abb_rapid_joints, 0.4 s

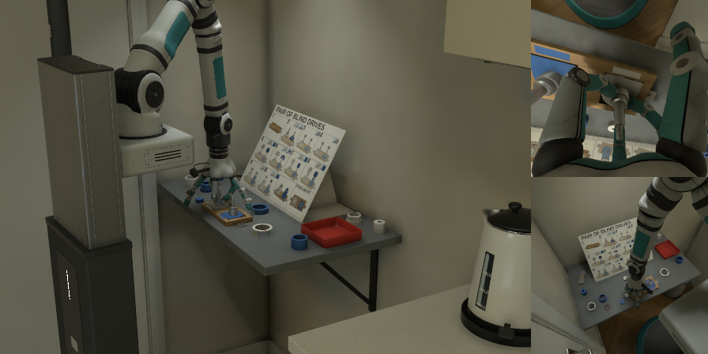R joints -25 42 131 1 8 -21, 383 150 25, -1 0 -100, 70 71 -1, 25, tips 0 -21 132, 97 -31 140, 12 17 132, -12 16 132, -98 -32 140. Torso joints 787. Base. Camera -678 -1673 792, 53 79 -31, 83 -56 -1
MoveAbsJ [-24.7,41.5,130.9,0.5,7.8,-21.3], vmax, fine, tool0;
g_MoveTo 24.9;
Set_thumb [0.0,-20.5,132.2];
Set_index [97.4,-31.5,140.5];
Set_middle [11.9,16.7,132.4];
Set_ring [-12.2,16.4,132.1];
Set_little [-98.0,-31.5,140.0];
Set_torso [787.2];
Set_base [0.0,0.0,0.0];

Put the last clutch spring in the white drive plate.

MoveAbsJ [-24.7,41.4,131.0,0.5,7.8,-21.3], vmax, fine, tool0;
g_MoveTo 22.4;
Set_thumb [0.0,-19.5,131.2];
Set_index [97.5,-31.4,140.4];
Set_middle [11.9,15.7,132.4];
Set_ring [-11.0,15.4,131.4];
Set_little [-97.7,-31.4,140.2];
Set_base [0.0,-0.2,0.0];
